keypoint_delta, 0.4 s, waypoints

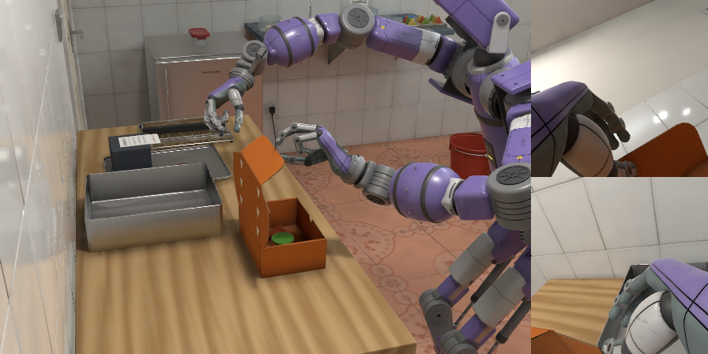R -89 521 1377, 20 68 -70, -96 1 -27, 22, tips 15 28 124, 24 65 125, 6 65 125, -10 40 66. L 35 499 1196, -99 15 2, 15 98 -10, 22, tips 15 -28 125, 24 -66 125, 6 -65 125, -10 -40 66. Base. Camera 752, 0 43 90, 100 0 0

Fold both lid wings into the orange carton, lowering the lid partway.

R510518484500500499491498498t500500500i500501500m500500500r500500500 L526482480509525511500518507t500500500i500500500m500501500r500500500 B500500500
